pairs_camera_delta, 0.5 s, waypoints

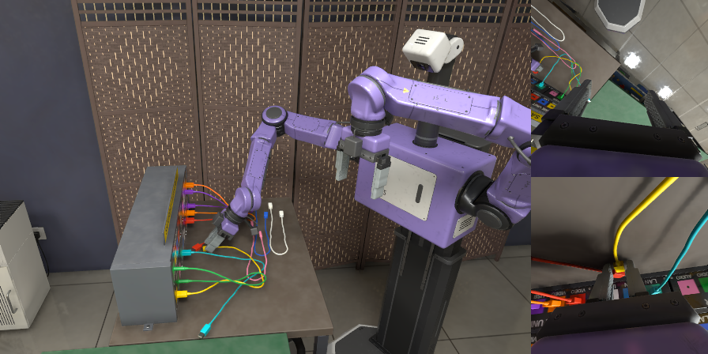R -184 225 1311, -62 74 26, 17 45 -88, 26. L 208 13 882, -2 89 46, 59 38 -71, 94. Camera 821, 1 -89 -46

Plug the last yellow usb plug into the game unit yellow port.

R: position x=+0 y=+0 z=+0 grip=-26 | L: position x=+0 y=+0 z=+0
